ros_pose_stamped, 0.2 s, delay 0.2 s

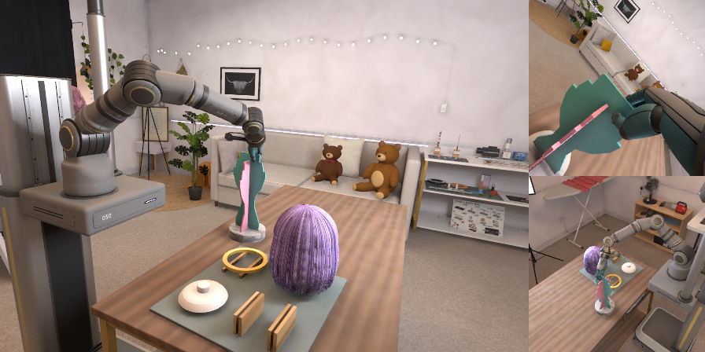R 397 386 285, -9 18 -98, -22 96 19, 0, tips 18 53 94, 17 65 106, 4 61 105. Base. Camera 874 -575 522, -40 88 -25, 90 42 5
pose: {position: {x: 0.3973, y: 0.3865, z: 0.2854}, orientation: {x: 0.115, y: -0.988, z: -0.093, w: 0.034}}
gripper: {position: 0.0000}
thumb: {thumb_x: 0.0176, thumb_y: 0.0529, thumb_z: 0.0943}
index: {index_x: 0.0171, index_y: 0.0645, index_z: 0.1057}
middle: {middle_x: 0.0037, middle_y: 0.0612, middle_z: 0.1050}
base: {forward: 0.0000, left: 0.0000, turn_left: 0.000}

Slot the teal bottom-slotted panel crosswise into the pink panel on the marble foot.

pose: {position: {x: 0.3982, y: 0.3872, z: 0.2813}, orientation: {x: 0.124, y: -0.987, z: -0.092, w: 0.035}}
thumb: {thumb_x: 0.0192, thumb_y: 0.0635, thumb_z: 0.0852}
index: {index_x: 0.0172, index_y: 0.0583, index_z: 0.1050}
middle: {middle_x: 0.0043, middle_y: 0.0573, middle_z: 0.1034}
base: {forward: -0.0002, left: -0.0001, turn_left: 0.000}
